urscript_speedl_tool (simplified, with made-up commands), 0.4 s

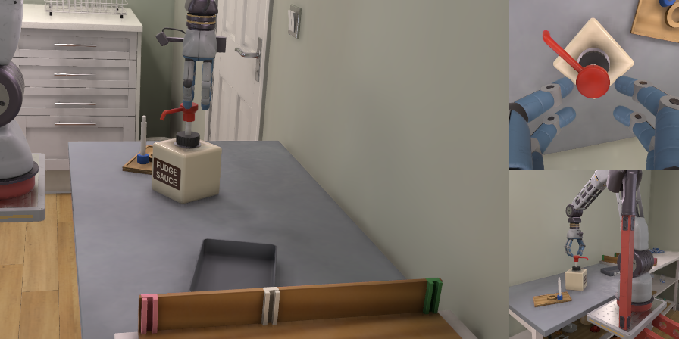R -92 387 1542, 0 100 0, -1 0 100, 43, tips 18 -29 146, 18 30 146, -18 30 146, -18 -30 146. Camera 600, 2 33 94, 100 -7 0

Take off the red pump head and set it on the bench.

speedl(in_tool([0.000, 0.000, 0.023, 0.00, 0.00, 0.00]), a=5)
rq_move(223)
set_thumb([0.000, 0.051, -0.020])
set_index([0.000, -0.073, -0.030])
set_middle([0.000, -0.073, -0.030])
set_ring([0.000, 0.073, -0.030])
